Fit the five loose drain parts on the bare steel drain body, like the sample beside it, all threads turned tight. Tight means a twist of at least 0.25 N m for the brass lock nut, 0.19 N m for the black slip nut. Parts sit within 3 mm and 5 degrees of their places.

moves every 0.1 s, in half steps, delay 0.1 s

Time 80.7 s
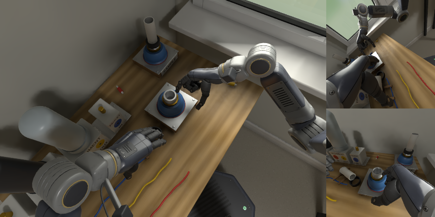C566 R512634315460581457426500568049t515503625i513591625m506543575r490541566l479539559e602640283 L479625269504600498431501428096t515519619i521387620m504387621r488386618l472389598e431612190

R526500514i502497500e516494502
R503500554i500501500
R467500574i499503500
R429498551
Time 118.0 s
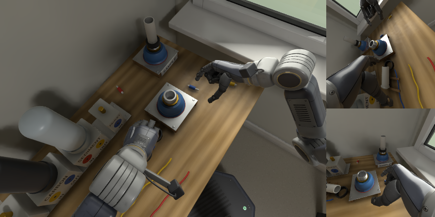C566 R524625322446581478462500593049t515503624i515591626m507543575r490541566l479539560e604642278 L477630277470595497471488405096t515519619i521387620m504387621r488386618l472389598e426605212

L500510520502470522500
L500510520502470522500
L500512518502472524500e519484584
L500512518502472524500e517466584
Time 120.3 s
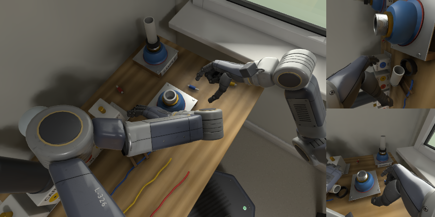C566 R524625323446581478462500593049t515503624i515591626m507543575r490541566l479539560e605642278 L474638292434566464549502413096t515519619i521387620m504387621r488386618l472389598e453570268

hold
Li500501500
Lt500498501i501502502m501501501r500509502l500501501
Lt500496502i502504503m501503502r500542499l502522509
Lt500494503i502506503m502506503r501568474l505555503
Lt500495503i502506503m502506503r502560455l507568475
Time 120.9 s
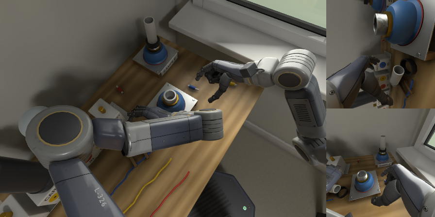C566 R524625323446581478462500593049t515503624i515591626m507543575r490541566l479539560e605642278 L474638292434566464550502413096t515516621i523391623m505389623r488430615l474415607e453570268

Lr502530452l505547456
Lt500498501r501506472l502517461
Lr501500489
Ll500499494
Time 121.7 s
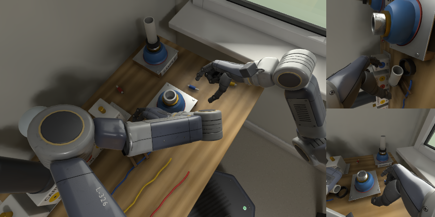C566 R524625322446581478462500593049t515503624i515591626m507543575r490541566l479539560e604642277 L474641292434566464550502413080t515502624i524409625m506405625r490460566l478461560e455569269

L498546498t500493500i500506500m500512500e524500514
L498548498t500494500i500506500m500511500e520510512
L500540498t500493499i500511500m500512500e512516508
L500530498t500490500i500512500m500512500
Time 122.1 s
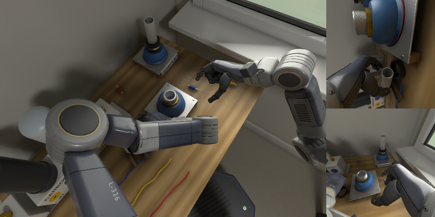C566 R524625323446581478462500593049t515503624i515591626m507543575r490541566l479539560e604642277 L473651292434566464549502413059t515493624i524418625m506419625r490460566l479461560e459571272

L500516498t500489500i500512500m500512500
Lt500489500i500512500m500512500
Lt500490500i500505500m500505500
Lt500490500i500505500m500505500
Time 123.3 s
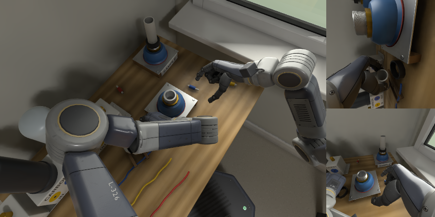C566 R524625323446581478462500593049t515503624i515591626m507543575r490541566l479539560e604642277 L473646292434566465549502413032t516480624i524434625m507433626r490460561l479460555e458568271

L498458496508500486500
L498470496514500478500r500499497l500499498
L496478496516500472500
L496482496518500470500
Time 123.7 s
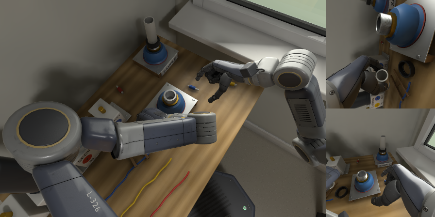C566 R524625323446581478462500593049t515503624i515591626m507543575r490541566l479539560e604642277 L473639292445578471549502413032t515480624i524434625m507433626r490459558l479460552e449561264

L496484496518498470500r499499499l500499499
L496484494518498470500e445482443
L496482494518500470500e447482437
L496482496520500470500r500499499l500499499e447490431
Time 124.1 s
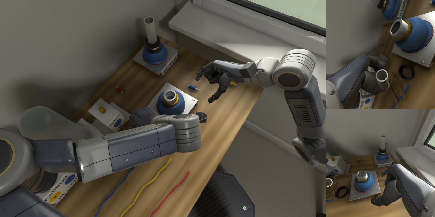C566 R524625323446581478462500593049t515503624i515591626m507543575r490541566l479539560e604642277 L473636292466592482550501413032t515481624i524434625m507433626r490458557l478459552e437558252

L496482496520500470500e449498427
L496482494518500470500e453502423
L496484494518500468500e457506417
L496484496518500468500e461510413
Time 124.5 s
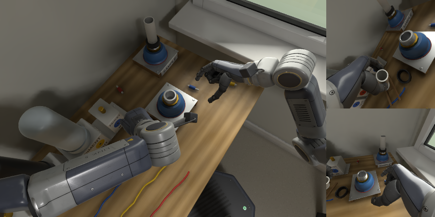C566 R524625322446581478462500593049t515503624i515591626m507543575r490541566l479539560e605642278 L473633292489599495550501413032t515481624i524434625m507433626r490458556l478458551e426558235

L494484496520500470500
L496484496520500470500
L496484494518500470500
L496486494518500470500e483528406
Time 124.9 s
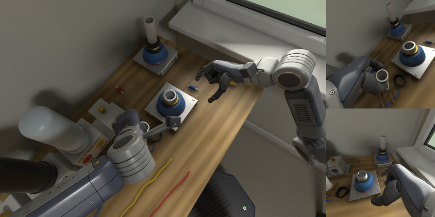C566 R524625322446581478462500593049t515503624i515591626m507543575r490541566l479539560e605642278 L473630292512599508550501414032t515481624i524434625m507433626r490458556l478458551e420563216

L496486496518500470500e491530412
L496486496518500468500e499530414
L496486496520500468500
L498486496520500470500
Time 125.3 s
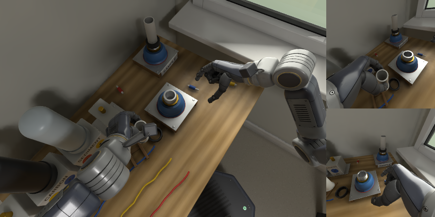C566 R524625322446581478462500592049t515503624i515591626m507543575r490541566l479539560e604642277 L473627291533593519550500414032t515481624i524434625m507433626r490458556l478458551e418568201

L498488496518500470500
L506480508514500476500
L522464530e494496532
L539450551e483482580
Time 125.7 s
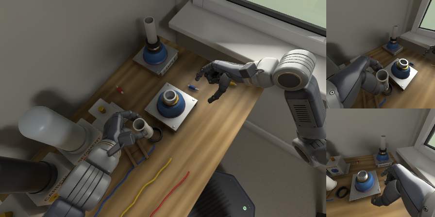C566 R524625322446581478462500593049t515503624i515591626m507543575r490541566l479539560e604642277 L474623293550582529550500414032t515481624i524434625m507433626r490458556l478458551e420575188

L549442563e488474602
L553442569e494472608
L555450571t502487498r500499500e504474612
L555464569e516482612
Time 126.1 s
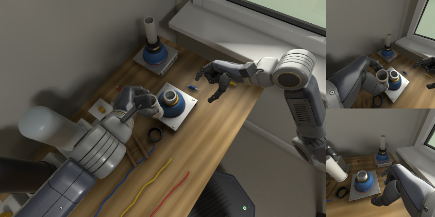C566 R524625323446581478462500593049t515503624i515591626m507543575r490541566l479539560e605642278 L484611307550582529550500413032t515481624i524434625m507433626r490458556l478458551e418569208

L553482567502498500500e522488602
L541498553
L524510532
L510510512
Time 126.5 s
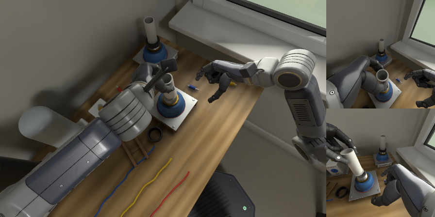C566 R524625323446581478462500593049t515503624i515591626m507543575r490541566l479539560e605642278 L495609321550582529551500414032t516480624i524434625m507433626r490457556l478458551e423567231

hold
L500500496
hold
hold
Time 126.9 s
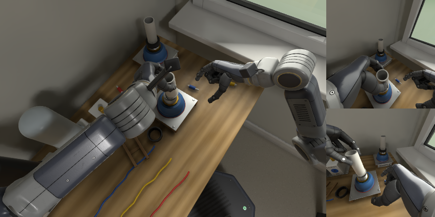C566 R524625322446581478462500593049t515503624i515591626m507543575r490541566l479539560e605642278 L495609321550582530551501414032t516480624i524434625m507433626r490457556l478458551e423568232

L500502502498500504500
L498504504494500508500
L498504506494500508500
L500504506494500508500
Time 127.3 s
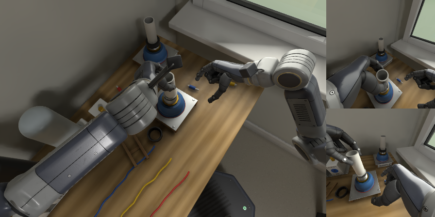C566 R524625322446581478462500593049t515503624i515591626m507543575r490541566l479539560e605642278 L495610322546584527551500414032t516480624i524434625m507433626r490457556l478458551e425566234

L500510502t500488498
L500514498
L500516498
L502516498
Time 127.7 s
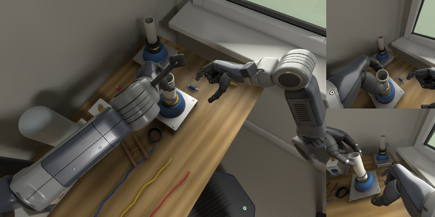C566 R524625322446581478462500593049t515503624i515591626m507543575r490541566l479539560e605642278 L494613323544586526551500414032t516481624i524434625m507433626r490457556l478458551e425567235

hold
hold
hold
L500498498
L500496498
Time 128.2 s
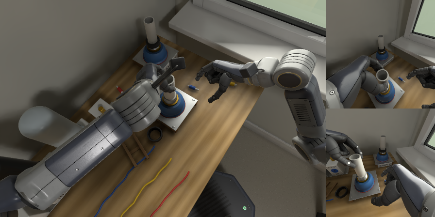C566 R524625322446581478462500593049t515503624i515591626m507543575r490541566l479539560e605642278 L495614323544586526551500414032t516481624i524434625m507434626r490457556l478458551e425568236

L502496498
L502496498
Le502490502
hold
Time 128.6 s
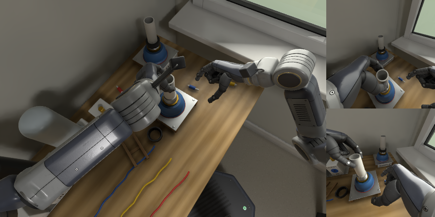C566 R524625322446581478462500593049t515503624i515591626m507543575r490541566l479539560e605642278 L495614323544586526551500414032t516481624i524434625m507434626r490457556l478458551e425567236

hold
hold
L500500498
L500502498t499491499i499504499m499506498
Lt500497500i500501500m500502500
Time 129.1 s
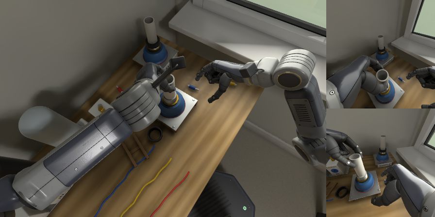C566 R524625322446581478462500593049t515503624i515591626m507543575r490541566l479539560e605642278 L495614323544586526551500414032t516481624i524434625m507434626r490457556l478458551e425567236

Lt500501500i500499500m500499500
Lt500502500i500498500m500498500
Lt500503500i500497500m500496500
Lt500504500i500496500m500496500
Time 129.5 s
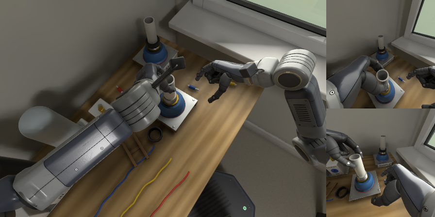C566 R524625322446581478462500593049t515503624i515591626m507543575r490541566l479539560e605642278 L495614323544586526551500414037t516483625i524432626m507431626r490457556l478458551e425567236

Lt500510500i500485500m500486500r500502503l501502502
Lt500516500i500479500m500480500r500503504l501503504
L502498498t499511499m500483499r500502507l500502504
Lt499505499i499491499l500501503
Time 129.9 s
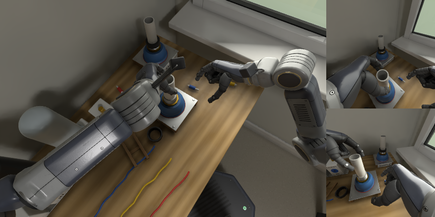C566 R524625322446581478462500593049t515503624i515591626m507543575r490541566l479539560e605642278 L495614323544586526551500414066t516495625i524415626m507415626r490459559l479460554e425567236

Lr500501503
Lt500499500r500500502l500500502
Lr500500502
Lr500500502l500500502
Lr500500502
L500498498l501500502
L500494498
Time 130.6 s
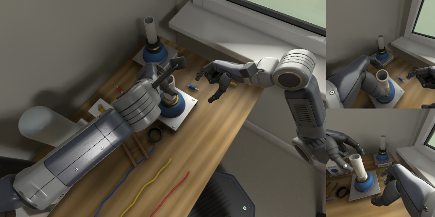C566 R524625322446581478462500593049t515503624i515591626m507543575r490541566l479539560e605642278 L495614323544586526551500414072t515497624i523410625m507409625r490460566l478461558e425567236

L502486498
L502474498
L502456498
L500444498
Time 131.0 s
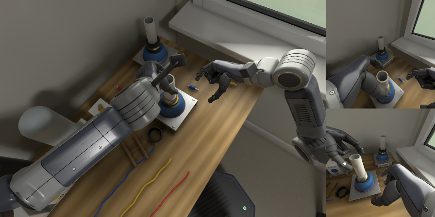C566 R524625322446581478462500593049t515503624i515591626m507543575r490541566l479539560e605642278 L495610323544586526551500414072t515497624i523410625m507409625r490460566l479461559e425564236

L500454494498500502500e504468498
L498474488496498504500e504470498
L494490480494496508500
L490498472492494512500
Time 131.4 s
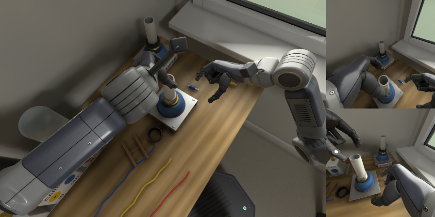C566 R524625322446581478462500593049t515503624i515591626m507543575r490541566l479539560e604642277 L494602321542587525552499415072t515497624i523410625m507409625r490460566l479461559e426558235

L483506460488492516500
L479518450484490520500
L479542452484490520500e508476502
L483564458486490518500e510490514
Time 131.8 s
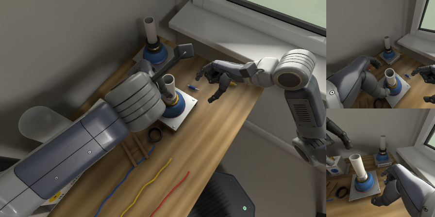C566 R524625322446581478462500593049t515503624i515591626m507543575r490541566l479539560e604642277 L489606313529594519558499418072t515497624i523410625m507409625r490460566l479461559e427552234

L483580460486490518500e508506522
L481588458484492518500e510514528
L481590456484492518500
L481588456486490518500
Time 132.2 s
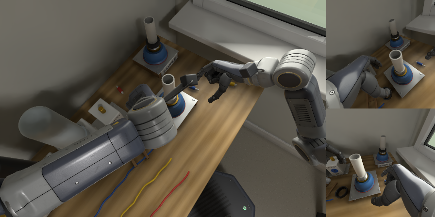C566 R524625323446581478462500593049t515503624i515591626m507543575r490541566l479539560e605642278 L484624304514599510563498423072t515497624i523410625m507409625r490460566l479461559e429555239

L483582460488492518500e515530538
L487572466488494516500e515526536
L490552476492494512500e510522526
L494530484496496506500
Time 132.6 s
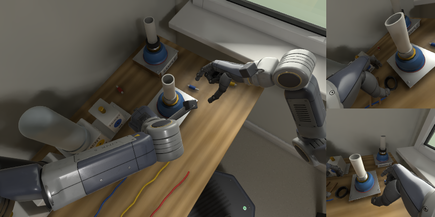C566 R524625322446581478462500593049t515503624i515591626m507543575r490541566l479539560e604642277 L480641296502600501568500426072t515497624i523410625m507409625r490460566l479461559e432561246

L498512492498498504500
hold
hold
hold
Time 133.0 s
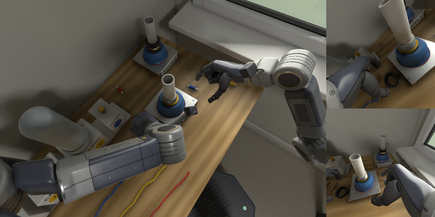C566 R524625322446581478462500593049t515503624i515591626m507543575r490541566l479539560e605642278 L479644294499600500569501427072t515497624i523410625m507409625r490460566l479461559e432562247

hold
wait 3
L502508498
L502518500
L502532500
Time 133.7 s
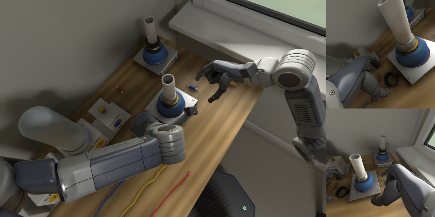C566 R524625322446581478462500593049t515503624i515591626m507543575r490541566l479539560e605642278 L480646295499600500569501427072t515497624i523410625m507409625r490460566l479461559e433563248

L500544500e502526510
L500550498e502528510
L500548498t500494500i500506500m500504500e504530510
L500536498t500487500i500514500m500512500
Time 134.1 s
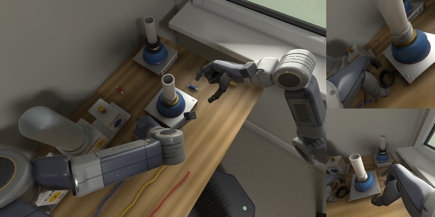C566 R524625322446581478462500593049t515503624i515591626m507543575r490541566l479539560e605642277 L479656295499600500569501427070t515496624i523411625m507410625r490460566l479461559e434570250

L502522498t500487500i500513500m500512500
Lt500490500i500505500m500512500
Lt500502500i500499500m500501500
Lt500497500i500502500r500500499
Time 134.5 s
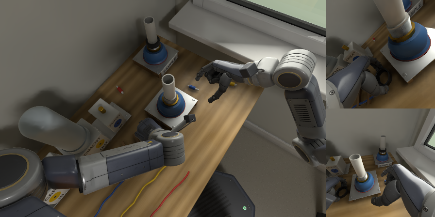C566 R524625322446581478462500593049t515503624i515591626m507543575r490541566l479539560e604642277 L480659295499600500569501427055t515489624i524419625m507420626r490460566l479461559e434572251

L500502498t501491499i500505500m500502499r500500497l500500498
Lt501487499i499506500m500504499
Li499506500m500505499r500500497l501500497
L500498496t501488499i499508499m500506499r500500497
L500488498r500500497l501499498
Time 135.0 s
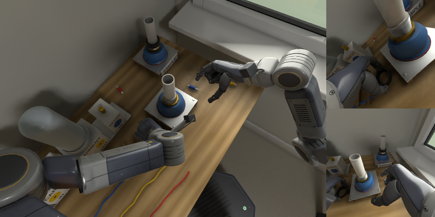C566 R524625322446581478462500593049t515503624i515591626m507543575r490541566l479539560e604642277 L480659295499600500569501427052t515487624i524420625m507420625r490460563l479461556e434572251

L500472498r500500497l500500498
L504448498r500500497l500500498e498466494
L508432500500500498500e496452490
L510442500500500488500r500499497l500499498
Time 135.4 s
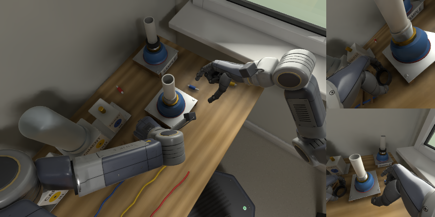C566 R524625322446581478462500593049t515503624i515591626m507543575r490541566l479539560e604642277 L480651295499600500569501427052t515487624i524421625m507421625r490460559l479460554e433565249

L510462498500500478500
L506474498500500470500
R500498496 L508474500499500464500r499499499l500499499
R502492492502496506500 L512470500501500464500e471498438
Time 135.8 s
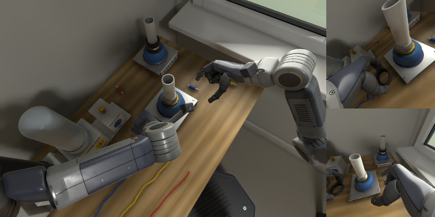C566 R524625322446581478462500593049t515503624i515591626m507543575r490541566l479539560e604642277 L483643295517599499568488428052t515487624i524421625m507421625r491459557l479459552e426564238

R504484488504492514500 L514468500501500464500
R506472482506490520500 L516466500501500464500r500499499
R508464476508486526500 L516468500501500464500
R508460472508484530500 L516468500501500464500
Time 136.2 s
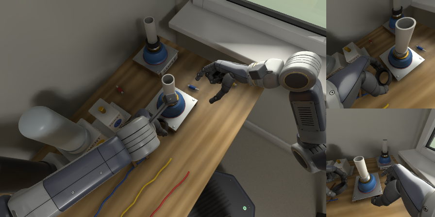C566 R524622320440577478458494590049t515503624i515591626m507543575r490541566l479539560e603644271 L486636295540592500563472428052t515487624i524421625m507421625r490458557l478458552e422564228

R508460472508484530500 L516468500501500462500
R508458474510482530500e473510462 L516468502499500462500e491526458
R506458474510482530500e474508468 L516470502499502464500e493526464
R508460476508484530500e470506470 L516470500501502464500
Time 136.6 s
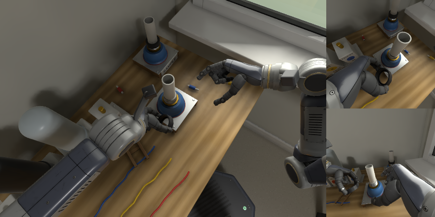C566 R525611314426562474449474582049t515503624i515591626m507543575r490541566l479539560e594647259 L491628296566575499551454428052t515487624i524421625m507421625r490458556l478458551e419571216

R508462474508484530500e470504472 L516470500501500464500
R506462474508482530500e474502478 L518470500501500464500
R506460474508482530500e478500484 L518470500499500464500
R508460474508482530500e482500486 L518470502499500464500
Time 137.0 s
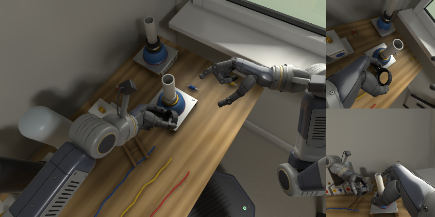C566 R526603309418549469447459575049t515503624i515591626m507543575r490541566l479539560e589647255 L495622296582557499538443427052t515487624i524421625m507421625r490458556l478458551e419578211

R508460476508484532500e484500488 L520470500499500464500
R506460476508484532500 L520470500501500464500
R506460474508482530500 L520472500501500464500
R506462474510482530500 L520472502501500464500
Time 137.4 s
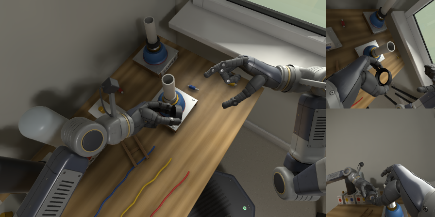C566 R527592303413529460451440563049t515503624i515591626m507543575r490541566l479539560e585647252 L500613296596529499519434427052t515487624i524421625m507421625r490458556l478458551e421593206

R506464476508484528500 L520472502499500464500
R506470482506488524500 L520470500499500464500
R504478486504492516500 L522470500501500464500
R502488492502496508500 L522472500501500464500e524548500
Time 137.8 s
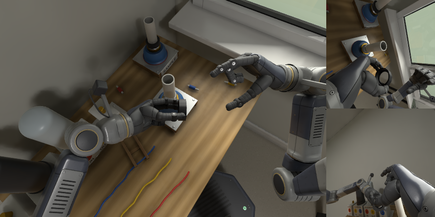C566 R528585298413516453457427554049t515503624i515591626m507543575r490541566l479539560e585647252 L504606296600501499500431428052t515487624i524421625m507421625r490458556l478458551e426605205

R502496496 L522472500499500464500
L522472500499500464500
L524472500501500464500
L524472500501500466500
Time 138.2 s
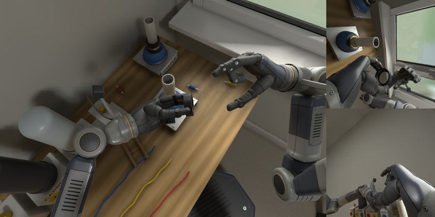C566 R528584297414515452458426553049t515503624i515591626m507543575r490541566l479539560e585647252 L508599297597474499481433428052t515487624i524421625m507421625r490458556l478458551e432616205

L522472502501500466500
L518476500500500472500
L514484498500500480500
L508492498
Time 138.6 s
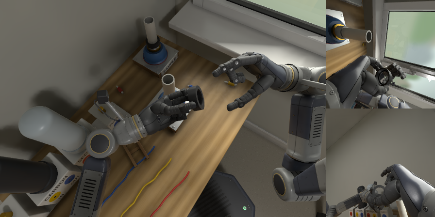C566 R528584297414515452458426553049t515503624i515591626m507543575r490541566l479539560e585647252 L512593297589454499468439428052t515487624i524421625m507421625r490458556l478458551e437623205

hold
hold
R494504498
R486508496500498502500
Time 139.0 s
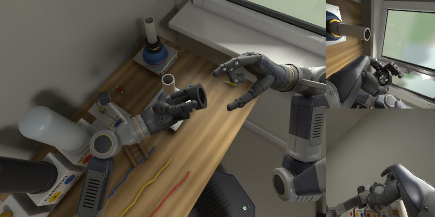C566 R527584298414515452458426553049t515503624i515591626m507543575r490541566l479539560e585647251 L512592297587451499465440428052t515487624i524421625m507421625r490458556l478458551e439624205

R476514496
R468520496 L502498498
R464522499
R464520499
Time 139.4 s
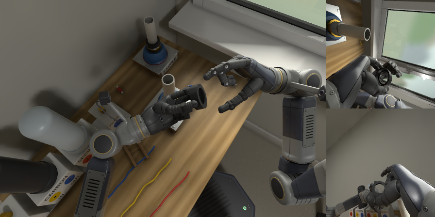C566 R521587297414514451458426553049t515503624i515591626m507543575r490541566l479539560e582647249 L512592297587451499465440428052t515487624i524421625m507421625r490458556l478458551e439624205

R474514498
R484510498
hold
R500500498
